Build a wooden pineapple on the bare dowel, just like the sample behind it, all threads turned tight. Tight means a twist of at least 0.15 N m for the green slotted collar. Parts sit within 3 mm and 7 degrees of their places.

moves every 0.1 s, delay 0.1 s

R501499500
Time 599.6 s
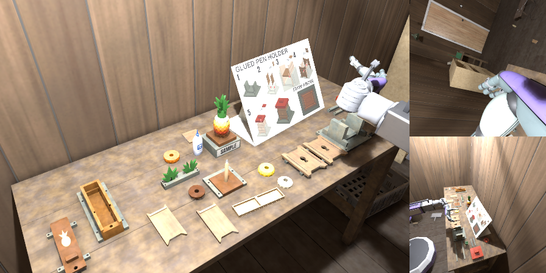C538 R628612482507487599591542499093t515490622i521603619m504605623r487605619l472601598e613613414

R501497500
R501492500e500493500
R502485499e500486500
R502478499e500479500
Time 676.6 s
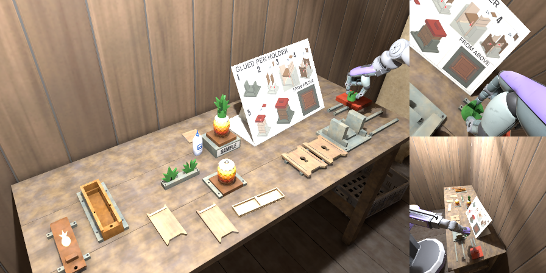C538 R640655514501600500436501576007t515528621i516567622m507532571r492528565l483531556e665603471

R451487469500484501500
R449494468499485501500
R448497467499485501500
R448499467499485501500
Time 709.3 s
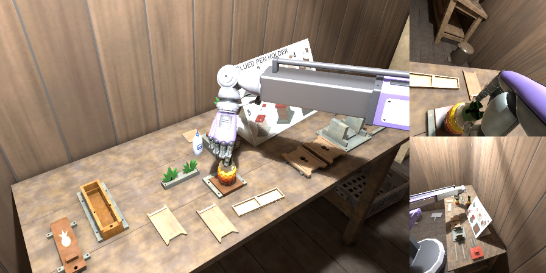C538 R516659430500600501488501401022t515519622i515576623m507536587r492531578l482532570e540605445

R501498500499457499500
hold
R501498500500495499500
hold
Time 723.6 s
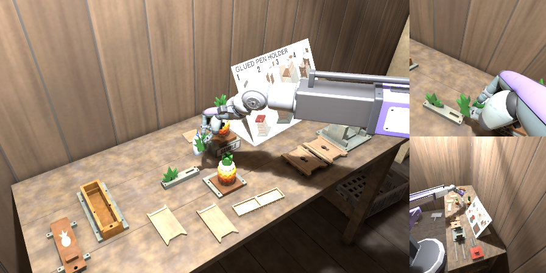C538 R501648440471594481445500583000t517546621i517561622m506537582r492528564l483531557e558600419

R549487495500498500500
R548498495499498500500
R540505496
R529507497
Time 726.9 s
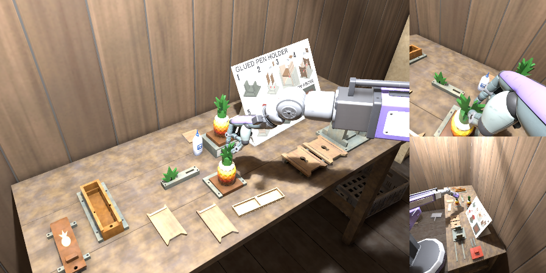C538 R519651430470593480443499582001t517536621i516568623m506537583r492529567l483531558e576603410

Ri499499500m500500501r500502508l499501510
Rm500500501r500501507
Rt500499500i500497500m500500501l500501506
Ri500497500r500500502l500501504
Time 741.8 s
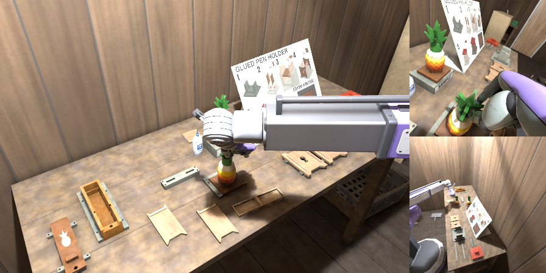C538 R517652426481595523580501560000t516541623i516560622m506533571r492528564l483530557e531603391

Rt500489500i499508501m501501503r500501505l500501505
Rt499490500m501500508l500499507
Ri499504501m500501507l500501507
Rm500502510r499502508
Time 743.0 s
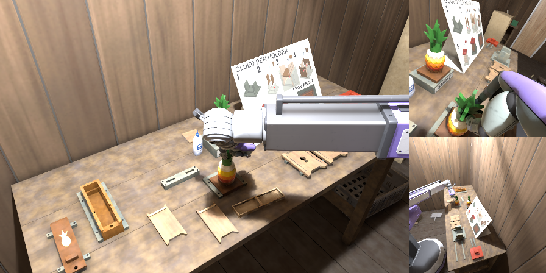C538 R517651426481595523580501560007t515529622i515566623m507536587r491532578l482532570e531602391

R513463492
R519462490
R524465489
R523472491
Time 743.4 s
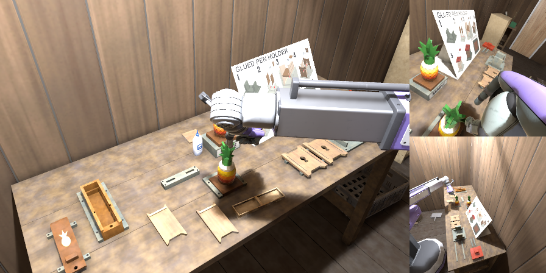C538 R522637422481595523580501560010t515527622i515568623m507536587r491532578l482532570e537589388

R518479493
R510489496
hold
hold
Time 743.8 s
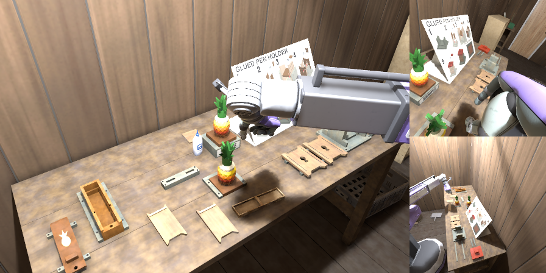C538 R529628419481595523580502560010t515527622i515568623m507536587r491532578l482532570e544582385

hold
hold
hold
hold
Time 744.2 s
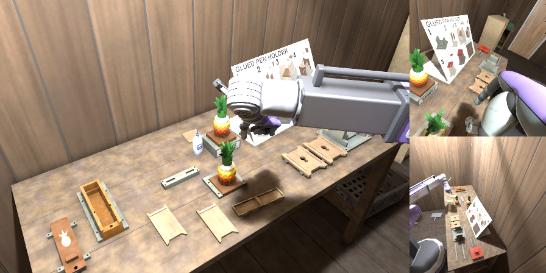C538 R529628419481595523580501560010t515527622i515568623m507536587r491532578l482532570e544582385

hold
hold
hold
hold
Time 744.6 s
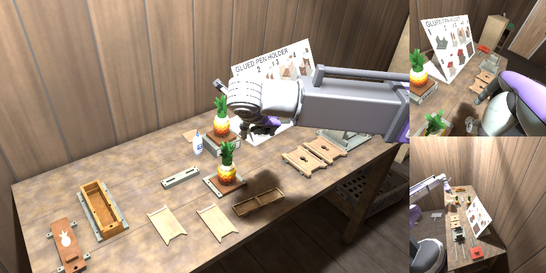C538 R529628419481595523580501560010t515527622i515568623m507536587r491532578l482532570e544582385

done
